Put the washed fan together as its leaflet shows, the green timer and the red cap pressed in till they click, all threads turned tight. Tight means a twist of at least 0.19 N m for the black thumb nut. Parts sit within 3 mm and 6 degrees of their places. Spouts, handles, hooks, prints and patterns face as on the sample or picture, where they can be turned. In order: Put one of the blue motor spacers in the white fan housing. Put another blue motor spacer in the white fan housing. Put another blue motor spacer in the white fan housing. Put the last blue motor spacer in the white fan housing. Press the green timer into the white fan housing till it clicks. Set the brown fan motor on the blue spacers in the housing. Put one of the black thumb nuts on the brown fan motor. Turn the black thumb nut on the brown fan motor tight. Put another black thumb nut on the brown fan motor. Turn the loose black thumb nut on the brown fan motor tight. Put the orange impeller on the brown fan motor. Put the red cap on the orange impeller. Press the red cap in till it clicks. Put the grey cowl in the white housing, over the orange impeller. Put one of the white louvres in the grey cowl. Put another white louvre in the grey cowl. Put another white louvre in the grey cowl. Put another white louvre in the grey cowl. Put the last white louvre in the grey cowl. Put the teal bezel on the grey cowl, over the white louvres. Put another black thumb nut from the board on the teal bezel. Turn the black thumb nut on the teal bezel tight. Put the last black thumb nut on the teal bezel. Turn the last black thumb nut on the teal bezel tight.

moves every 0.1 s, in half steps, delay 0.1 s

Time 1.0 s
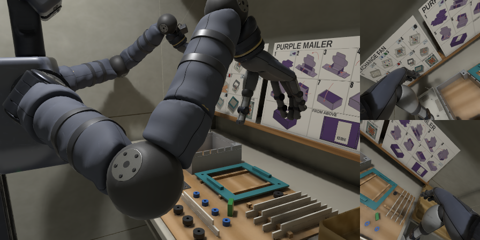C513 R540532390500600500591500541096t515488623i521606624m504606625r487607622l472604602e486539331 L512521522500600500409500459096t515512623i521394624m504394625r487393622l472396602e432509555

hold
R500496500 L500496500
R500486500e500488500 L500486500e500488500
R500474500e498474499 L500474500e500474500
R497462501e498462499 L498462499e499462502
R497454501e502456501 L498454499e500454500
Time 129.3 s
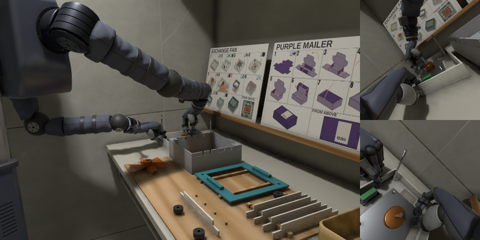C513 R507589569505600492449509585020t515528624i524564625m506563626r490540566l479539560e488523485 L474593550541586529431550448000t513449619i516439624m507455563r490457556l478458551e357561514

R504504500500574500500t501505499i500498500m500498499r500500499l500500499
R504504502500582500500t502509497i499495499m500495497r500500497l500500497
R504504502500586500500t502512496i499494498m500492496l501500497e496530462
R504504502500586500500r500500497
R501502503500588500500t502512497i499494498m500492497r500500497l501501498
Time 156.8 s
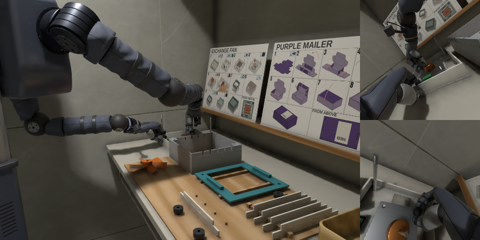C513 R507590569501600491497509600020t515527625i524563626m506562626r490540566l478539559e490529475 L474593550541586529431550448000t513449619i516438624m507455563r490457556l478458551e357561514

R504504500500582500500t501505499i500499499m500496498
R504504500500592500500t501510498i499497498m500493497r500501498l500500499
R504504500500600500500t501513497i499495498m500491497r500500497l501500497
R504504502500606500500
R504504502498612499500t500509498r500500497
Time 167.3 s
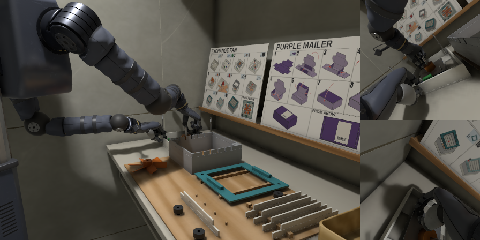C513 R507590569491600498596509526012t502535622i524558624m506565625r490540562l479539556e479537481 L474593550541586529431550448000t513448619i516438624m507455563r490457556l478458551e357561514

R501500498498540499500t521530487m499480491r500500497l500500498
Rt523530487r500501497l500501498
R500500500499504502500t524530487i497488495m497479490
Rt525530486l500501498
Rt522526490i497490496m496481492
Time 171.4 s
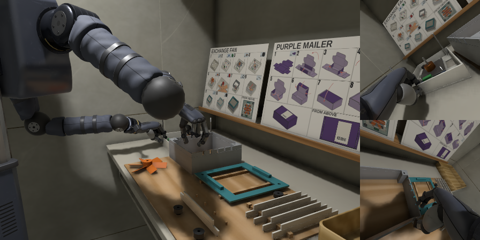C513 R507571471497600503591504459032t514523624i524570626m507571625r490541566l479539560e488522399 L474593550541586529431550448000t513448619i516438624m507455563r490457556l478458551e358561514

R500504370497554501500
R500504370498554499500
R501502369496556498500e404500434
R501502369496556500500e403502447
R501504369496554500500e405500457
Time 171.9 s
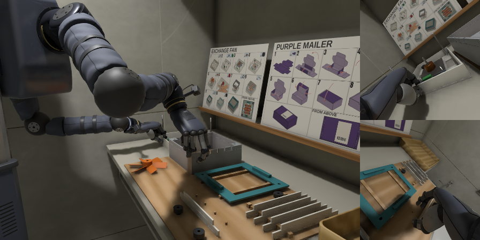C513 R506571436499600503560503420032t514523624i524570626m507571625r490541566l479539560e467517378 L474593550541586529431550448000t513448619i516438624m507455563r490457556l478458551e358561514

R499504368496554500500e410500466
R499504368496556500500e420500476
R499504372497554501500e432500484
R501504382497550501500e447500489
R500518406497540501500e466504496
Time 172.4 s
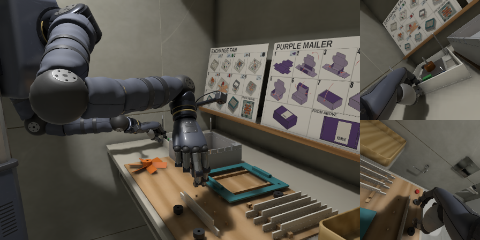C513 R506571400500600502513502401032t514523624i524570626m507571625r490541566l479539560e444517370 L474593550541586529431550448000t513448619i516438624m507455563r490457556l478458551e358561514

R499536435496528498500
R501560467498514499500
R501578489
R502566501
R501542503498500499500e506510505
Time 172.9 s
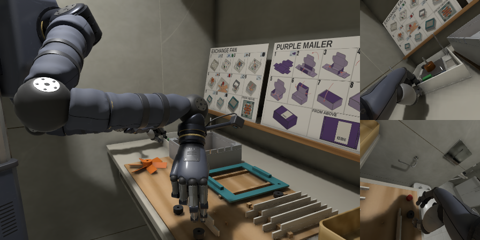C513 R506583384500600501491501400032t514523624i524570626m507571625r490541566l479539560e439521371 L474593550541586529431550448000t513448619i516438624m507455563r490457556l478458551e358561514

R501520503
R502506501
hold
hold
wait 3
R501498503
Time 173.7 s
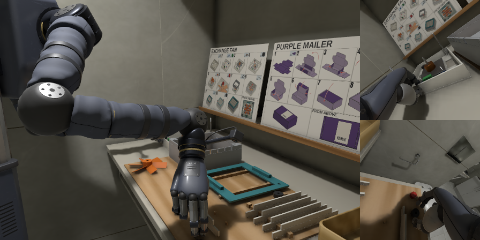C513 R506589384500600500491500400032t514523624i524570626m507571625r490541566l479539560e439523372 L474593550541586529431550448000t513448619i516438624m507455563r490457556l478458551e358561514

hold
hold
hold
R499508502t501505500i500494500m499496500
R499518502499502502500
R499522502i500494500m500496500
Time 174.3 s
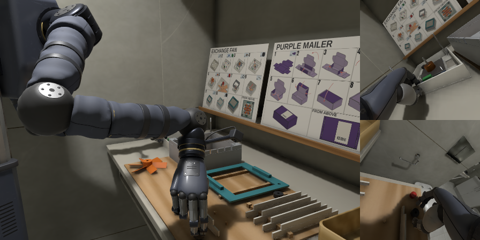C513 R505589384500600500491500400031t515523624i524569626m507570625r490541566l479539560e439523372 L474593550541586529431550448000t513448619i516438624m507455563r490457556l478458551e358561514

R502520501t500504500i500494500m500496500
R502512501t500503500i500494500m500496500
Rt500499500i500499499m500496500
R501502503i499500499m500496500
Rm500496500
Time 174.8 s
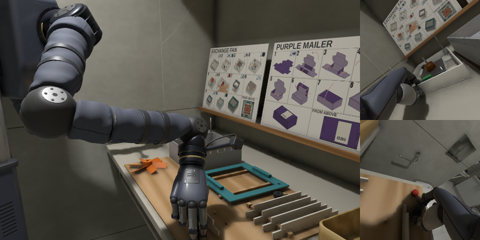C513 R505593384500600500490500401020t515528624i524562626m506563625r490541566l479539560e440525373 L474593550541586529431550448000t513448619i516438624m507455563r490457556l478458551e358561514

Rm500496500
Ri500501500m500498500
Rt500506499i500499500l500500499
Rt500508498i500498499m500499499r500500497l500500497
R502498501t500507499l501500497
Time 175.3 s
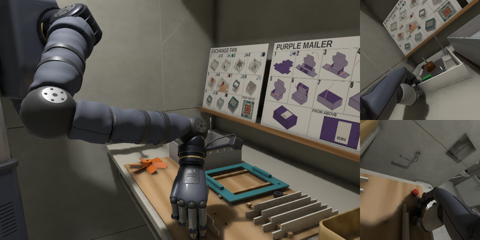C513 R505593384500600500490500400020t515526624i523563625m506560625r490541566l478539560e439525373 L474593550541586529431550448000t513448619i516438624m507455563r490457556l478458551e358561514

R502484501t500506499i500497500m500497499r500500497
R501464503t500507499i500496500r500500497l501501498
R500434504500498500500t500508498i499495499m500495498l501501498e498474486
R500412509500496500500r500500497l500500498e500466482
R501424530500486500500t501510498i499494499m500494498r500501497l500500498e504472487
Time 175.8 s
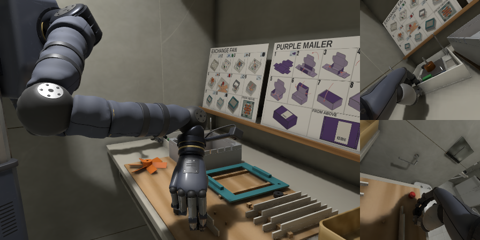C513 R505585384500600500491500400018t515528624i524562626m506561625r490540561l479540556e439522371 L474593550541586529431550448000t513448619i516438624m507455563r490457556l478458551e358561514

R499450555500474500500t501512498i499494499m499494498l500500498
R496474588499460502500t501513497i499494498m499493497r500501497l500501498
R494490614499448502500t501510498i499495498m500495498l500501498e542490501
R497496626500442500500m500495498r500501498l500501498e559490507
R495496630500440500500e572492514
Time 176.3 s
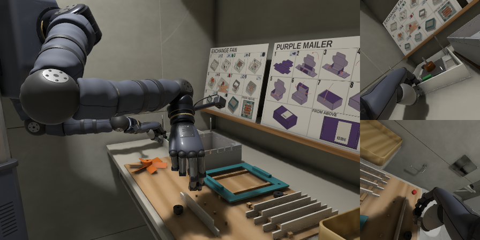C513 R504572402500600499521499402017t515529625i523562625m506560625r490541557l478541553e444517370 L474593550541586529431550448000t513448619i516438624m507455563r490457556l478458551e358561514

R494496631502438501500t501512497m500494498r500501499l500501499e584494524
R492496632502438501500t501513496i499494498r500501499e593494533
R493496633502438501500t502514496m500493497e602494547
R494496631501438503500i499493498e606492560
R495496630501438503500
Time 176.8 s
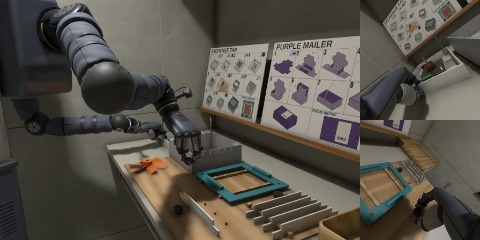C513 R502571438501600500571499430017t515529624i523562625m507560625r490543556l478542551e469515378 L474593550541586529431550448000t513448619i516438624m507455563r490457556l478458551e358561514

R494496627500440500500
R494496627500440500500e554534576
R496494632502440501500
R495496634504438502500
R495496634502436501500
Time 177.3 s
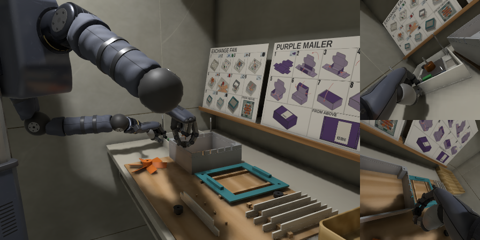C513 R500569473501600499598499481017t515529624i523562625m507560625r490543556l478542551e488520399 L474593550541586529431550448000t513448619i516438624m507455563r490457556l478458551e358561514

R494496636502438501500
R494496636502438501500
R493496635502436501500
R494496633502438501500
R494496631502440501500
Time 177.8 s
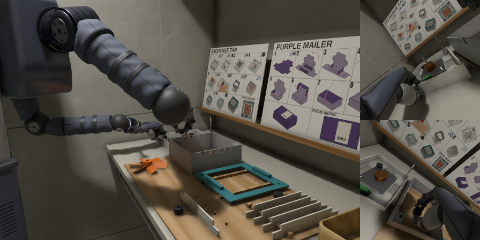C513 R497568508501600499592500539017t515529624i523562625m507560625r490543556l478542551e492532421 L474593550541586529431550448000t513448619i516438624m507455563r490457556l478458551e358561514

R495498625502442501500
R497512599502454501500
R498530571502468501500
R500558540504482502500
R502578519
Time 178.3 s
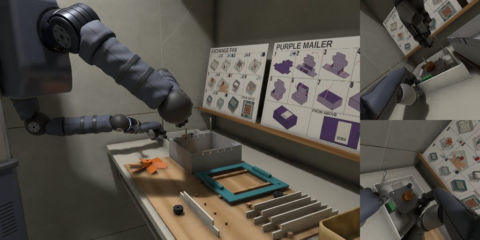C513 R496570536501600499565500576017t516529624i523562625m507560625r490543556l478542551e493535439 L474593550541586529431550448000t513448619i516438624m507455563r490457556l478458551e358561514

R501570507502498501500
R501548503
R501526503t500511497i499494498m499494497
Rt500509498i500495499m499495498
hold
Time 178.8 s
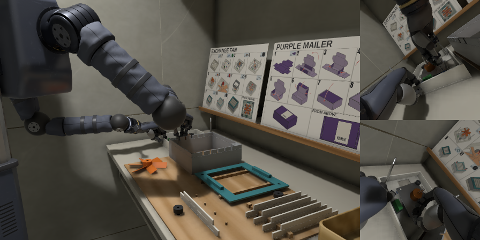C513 R495585539501600500562499578017t515529624i523562625m507560625r490543556l478542551e489539439 L474593550541586529431550448000t513448619i516438624m507455563r490457556l478458551e358561514

hold
hold
R505506503502500501500
R505512503
R505516503
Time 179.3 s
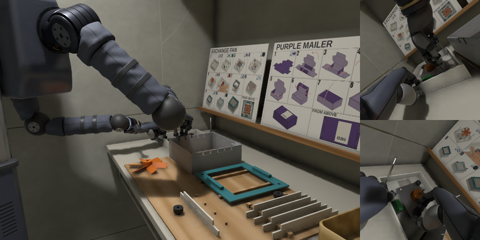C513 R496585539501600501562499578017t515528625i524562626m506560625r490543556l478542551e489540439 L474593550541586529431550448000t513448619i516438624m507455563r490457556l478458551e358561514

R503516504
R502516501
R502514501
hold
hold
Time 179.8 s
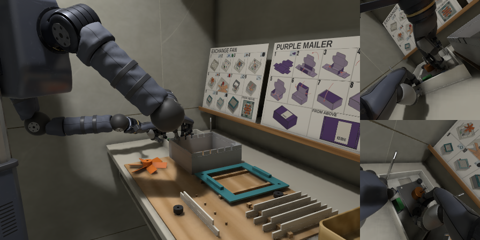C513 R496589539500600501562499578017t515528625i524562626m506559625r490543556l478542551e488540438 L474593550541586529431550448000t513448619i516438624m507455563r490457556l478458551e358561514

R502504501500520500500
R500504500500544500500
R500504500500570500500
R502504501500592500500t502512497i498494498
R500502500500602500500t502513497m500495498e437538585
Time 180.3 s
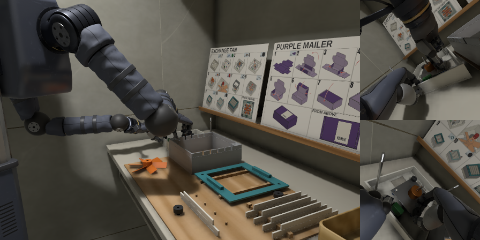C513 R496589539501600502583498556017t514528625i524561626m506559625r490543556l478542551e482546443 L474593550541586529431550448000t513448619i516438624m507455563r490457556l478458551e358561514

R500504500498598499500t502510497i499495498m500496498
R499504502498580499500t500503499i500498499m500498499
R499502502498554499500t500499500i501501500m500501500
R498502504498506499500t500497500i500502500m500502500
R497500505496462498500t500496500i500503500m500503500
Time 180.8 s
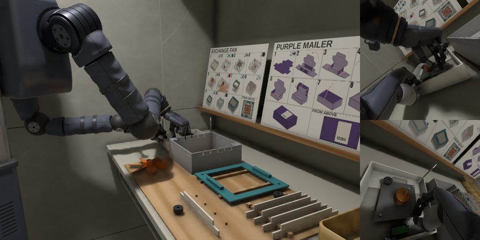C513 R496589539502600501598498481018t514528624i524562625m506561625r490543556l478542551e468553463 L474593550541586529431550448000t513448619i516438624m507455563r490457556l478458551e358561514

R499500502498422495500t500495500i500504500m500504500e548486430
R502500501502396492500t500498500i500503500
R500502500504386493500m500502500
R501502498504384496500i500502500m500503500r500499502l500499501e582434398
R501502498506382496500t501501500r500499504l501498503
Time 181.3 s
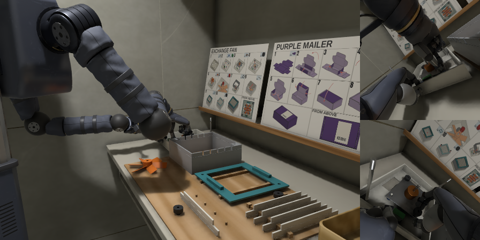C513 R495589539507600503585493552027t514524624i525567626m506565625r490543556l478542551e481547444 L474593550541586529431550448000t513448619i516438624m507455563r490457556l478458551e358561514

R503502499508386497500t501505500i499495500m500495500r500498510l501497509
R505500498507410499500t501506500m500495500
R509498500506442501500i499494500m500495500
R504500502504490502500t500505500i500499499m500500499
R499500502502536501500t500499500i500497499m500498499
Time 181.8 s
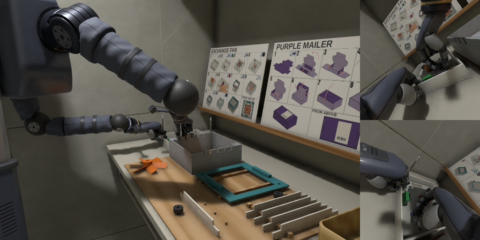C513 R495589538502599513512487598020t515529624i524565626m506564626r490541566l479539560e499527431 L474593550541586529431550448000t513448619i516438624m507455563r490457556l478458551e357561514

R498502504502572501500t501504499i499495499m500496499r500500499l500500499e447570507
R500500504502598501500t502509497i499493498m500492497r500500497l501500497
R503500504500612500500t501512496i499492498m500491497
R503500504499618497500t501511497r500500497e403584590
R503500504499620497500r500500497l501500497
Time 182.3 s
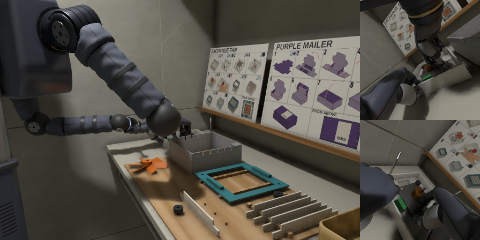C513 R495589539509599510571487569017t515531624i524562625m506564626r490541564l479539558e483545436 L475593550541586529431550448000t513448619i516438624m507455563r490457556l478458551e358561514

R503500504498618499500t500509498i499495499m500493498l500500498
R501500503498598499500t500504499i499498499m500497499r499500500l500500499e434518610
R499500502498568499500t500500499i500501500m500501500r500500502l500500502
R500500500498520499500t500498500i500502500m500502500
R500500500498472499500t500497500i500503500m500503500
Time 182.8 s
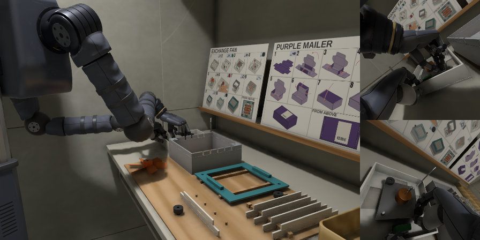C513 R495589539514599498598486483018t516530624i524562625m507565626r490540562l479539556e463555464 L475593550542586529431550448000t513448619i516438624m507455563r490457556l478458551e358561514

R504500497500430500500m500502499
R504500497500400500500t500498500e574478387
R504500497500386500500i500501500
R501500498499382502500
R501502498501384503500i500502500m500501500r500500501e596414412
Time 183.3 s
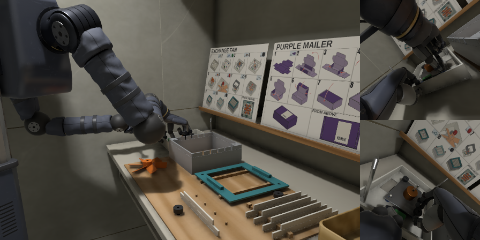C513 R496589539513599506587486548024t516527624i524565625m507568625r490540563l479539557e477550443 L475593550541586529431550448000t513448619i516438624m507455563r490457556l478458551e358561514

R500502500501388503500t499499501i500499500m500499500r500500503l500500502
R504500500502406501500t499503501i500495500m500495500
R506498501504430502500
R505498503501470503500t500506500i499495500m500495500
R504500502501518503500t500503500i499494500m500500499
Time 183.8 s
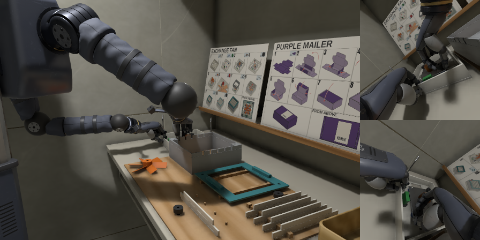C513 R495589538503599513514486598020t515528625i524563626m507565626r491540566l479539559e498528430 L475593550541586529431550448000t513448619i516438624m507455563r490457556l478458551e358561514

R499502502502560501500t500506498i499497499m499498499
R498502504500588500500t501510497i499496498m499495498r500500498l500501498e432584520
R503502504500606500500t502514495i499495497m499491497r500500497l501500497
R502500505501614498500t502512497i499494498
R502500505499618497500r499500497l501500497e407572605
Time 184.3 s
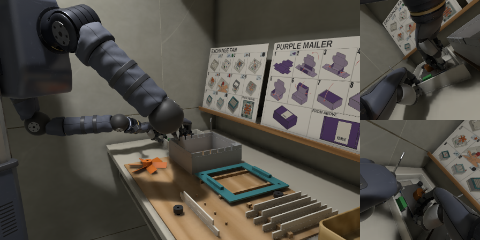C513 R495589539508599511566487574017t515531624i524561625m506565626r491541564l479539558e485543435 L475593550541586529431550448000t513448619i516438624m507455563r490457556l478458551e358561514

R502500505498618499500r499500497
R500500504498606499500t500507498i499497499m500496499r500500499l500500499
R498500504498580499500t500501500i500501500m500501500r501500501l500500501
R499500502498540499500t500499500i500502500m500502500
R500500500498490499500t500497500i500502500m500502500r500500502
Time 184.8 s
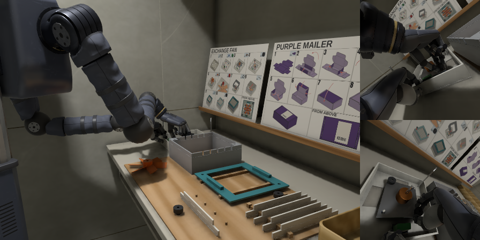C513 R495589539514599499598486486017t516531624i524562625m506565626r490540562l479539555e463555463 L475593550542586528431550448000t513448619i516438624m507455563r490457556l478458551e358561514

R501500498497444501500t500496500i500503500m500503500e542496438
R504500497499408502500
R504500497500390500500m500501500e584464381
R501500498500382500500i500502500l500500501
R501502498499384502500r500500501l500500502
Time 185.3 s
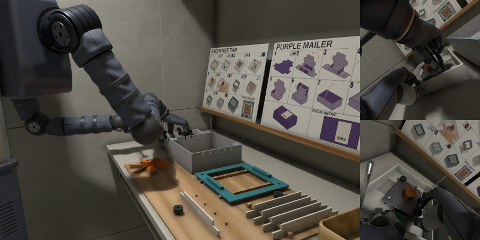C513 R496589539513599505591486540025t516527625i524566626m506569626r491540564l479539556e475551446 L475593550541586529431550448000t513448619i516438624m507455563r490457556l478458551e358561514

R500502500501390503500r500500502e593408430
R502500501501400503500t499506500i499494500m500494499l500500502
R504500500501420503500
R506498501504448502500m500494500l500500501
R504500502504494502500t500500499i500494500m500500499
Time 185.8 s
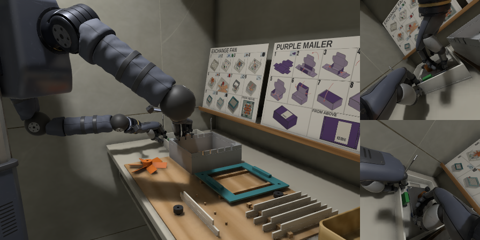C513 R495589538503599512520487597019t515530625i524563626m506565626r491540565l479539559e497529431 L475593550541586529431550448000t513448619i516438624m507455563r490457556l478458551e358561514

R501500503502538501500t500505499i500497499m500498499
R498502504500574500500t500510497i499496498m500496498r499500498l500500498
R500502504500598500500t501515496i499495497m500492497r499500497l501500497e423590533
R500500504500610500500t502514496
R502500505500616500500i499494498r500500497l501501497
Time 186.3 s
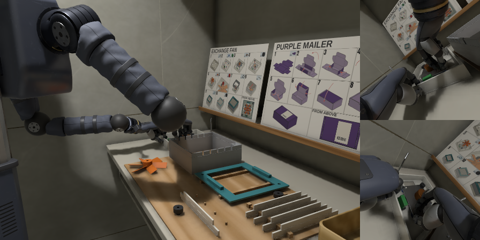C513 R495589539508599511557486581017t514531624i524561625m506565626r490540564l479539558e487541433 L475593550541586529431550448000t513448619i516438624m507455563r490457556l478458551e358561514

R502500505498618499500r500500497e407562614
R502500505498616499500t501510497i499495499m499494498l500500498
R500500504499594497500t500504499i500498499m500498499r500500501l500499501
R498498504496564498500t499500500i500501500m500501500
R499498502498514499500t500498500i500502500m500502500
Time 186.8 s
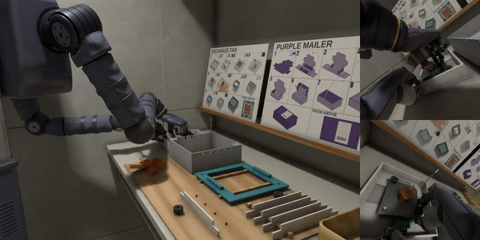C513 R495589539514599500599486492017t515531624i524561625m506565625r490540561l479540555e464555461 L475593550542586528431550448000t513448619i516438624m507455563r490457556l478458551e358561514

R500500500500466500500t500496500i500503500m500503500e526498462
R502500496500426500500
R504500497500398500500
R501500498500384500500i500502500m500499500r500500502l500500501e591452380
R501502498499382502500t500499500m500499500
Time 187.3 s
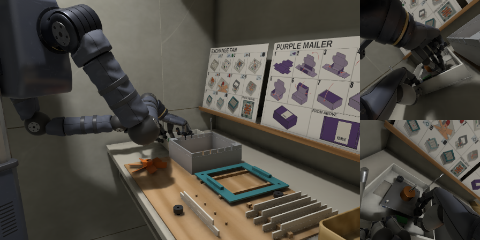C513 R495589539514599504595486529025t515527624i525565625m507569626r490540562l479539556e472553449 L475593550541586529431550448000t513448619i516438624m507455563r490457556l478458551e358561514

R503502499499388502500i499502500l500500502
R500502500501392503500t500501500i499499500m500498500r500500503l501500503
R502500501502408501500t500505500i499495500m500494500r500500502
R506498501502430501500i500495500
R506498501501456503500t500505500i500495500m500494499
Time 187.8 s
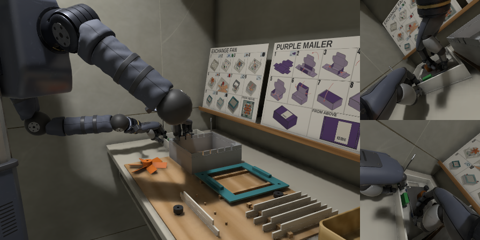C513 R495589539505599512525487596023t515528624i524565625m507566626r490540566l479539559e495532430 L475593550541586529431550448000t513448619i516438624m507455563r490457556l478458551e358561514

Rt500499500i500495500m500500499
R504500502502496501500i500495500
Rt499505498i500498499m500496498
Rt500512497i499497498m499493498r500500498l500500498
R500502500500514500500t500509498i499499499m500495499r500500497l500500497
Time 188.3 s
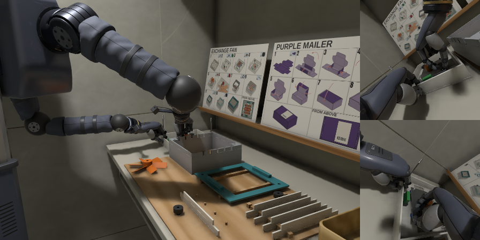C513 R495589539501599514506486599019t516528625i524561626m507564625r490540566l479539560e500525431 L475593550541586529431550448000t513448619i516438624m507455563r490457556l478458551e358561514

R500502500500538500500i499497499e479532494
R499502502499562502500t500509498i499496499m500494498r500500497l501500497
R499502502500586500500t500510498i499495499m499493498r500500497
R499502502500602500500t501512497i499494498m499492497l501501498
R501502503500610500500t501513497i499493498m499491497r500500497l500500498
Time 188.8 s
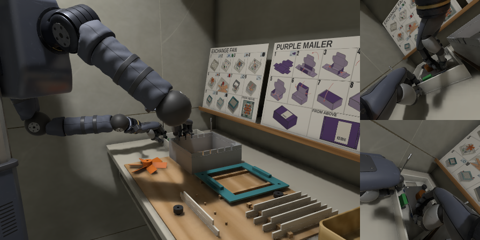C513 R495589539506599512548486587017t515530624i524562626m507564626r490540562l479539556e491537431 L475594550541586529431550448000t513448619i516438624m507455563r490457556l478458551e358561514

R500502504498616499500l500500498e404574602
R500502504498618499500r500501497l500500498
R500502504498608499500t500508498i499496499m500495498r500500499
R498502504498582499500t500502500i500499500m500499500r500500501l500500501
R499502502498544499500t500499500i500502500m500502500e478498554
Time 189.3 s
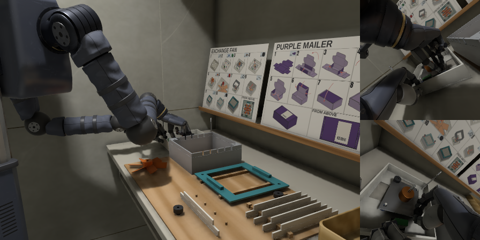C513 R495589539514599501599486500017t516530625i524561626m506563626r490540558l479540553e465555458 L475593550542586529431550448000t513448619i516438624m507455563r490457556l478458551e358561514

R500502500497494501500t500497500i500503500m500502500
R501502498497450501500t500496499i500504499m500503499
R504500497500412500500t500496500i500503500m500503500
R504500497500390500500e582466380
R502500496500384500500t500499500i500503500m500501500r500500502l500500502
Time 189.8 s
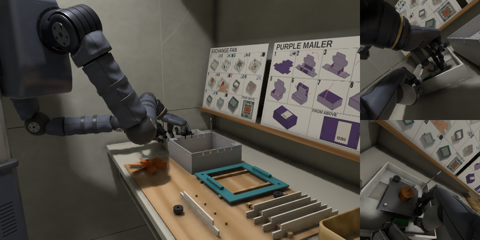C513 R495589539514599502598486517025t516526624i524566625m506567625r490540560l479539554e469554453 L475593550542586528431550448000t513448619i516438624m507455563r490457556l478458551e358561514

R501500498500384500500i500502500r500501504l500500504
R500500500501390503500e595408427
R502502501501398503500t499505500i500495500m500495500r500500504l501500504
R506500501501416503500
R506498501504444502500t499505500i500494500m500494500
